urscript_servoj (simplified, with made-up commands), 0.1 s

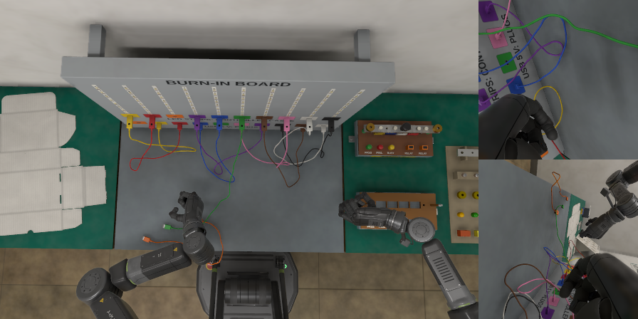R joints 10 75 -29 103 136 -45 -150, 411 -294 163, 73 34 -59, -43 90 0, 16, tips 17 25 106, 17 69 108, 7 44 74, -10 40 66, -21 39 60. L joints 30 44 -60 128 0 -99 0, 386 252 132, 26 77 -58, -77 53 36, 14, tips 17 -26 106, 17 -66 107, 6 -44 74, -10 -40 66, -22 -39 59. Torso joints 383. Base. Camera 383 61 1275, 13 -1 -99, 1 -100 1
right: servoj([0.1669, 1.3115, -0.5145, 1.8039, 2.3664, -0.7940, -2.6158])
right: rq_move(211)
right: set_thumb([0.017, 0.025, 0.106])
right: set_index([0.017, 0.069, 0.108])
right: set_middle([0.007, 0.044, 0.074])
right: set_ring([-0.010, 0.040, 0.066])
right: set_little([-0.021, 0.039, 0.060])
left: servoj([0.5212, 0.7666, -1.0492, 2.2393, -0.0030, -1.7278, -0.0032])
left: rq_move(218)
left: set_thumb([0.017, -0.026, 0.106])
left: set_index([0.017, -0.066, 0.107])
left: set_middle([0.006, -0.044, 0.074])
left: set_ring([-0.010, -0.040, 0.066])
left: set_little([-0.022, -0.039, 0.059])
set_torso([0.383])
set_base([0.000, 0.000, 0.0000])

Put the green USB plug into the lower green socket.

right: set_ring([-0.010, 0.040, 0.065])
right: set_little([-0.021, 0.039, 0.061])
left: servoj([0.3992, 0.7901, -1.0665, 2.2489, -0.1822, -1.7449, 0.1838])
left: rq_move(210)
left: set_thumb([0.017, -0.024, 0.107])
left: set_index([0.017, -0.068, 0.107])
left: set_little([-0.022, -0.039, 0.060])
